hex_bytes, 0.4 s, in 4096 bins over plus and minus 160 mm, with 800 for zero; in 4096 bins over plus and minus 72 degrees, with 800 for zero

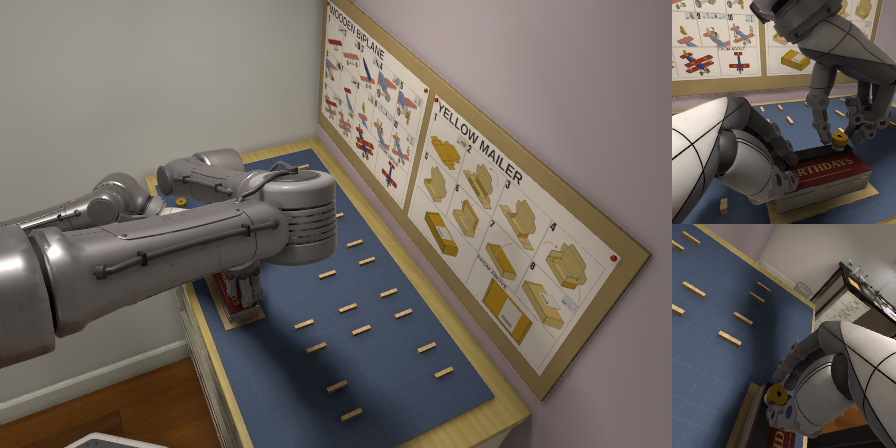R -114 791 614, 0 100 0, 33 0 -94, 26, tips 15 30 134, 25 71 135, 7 72 135, -11 44 71. L -184 805 684, 45 76 -46, -87 25 -43, 7, tips 17 -40 134, 25 -62 136, 7 -63 135, -11 -43 72. Base. Camera 868, 5 70 71, 100 -7 0

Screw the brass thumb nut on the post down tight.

8057FB8027FE801910D5380381F8008077ED8018007D18018008008008057F7805800800800E1580080C7F9800800800800800800800800800800800800
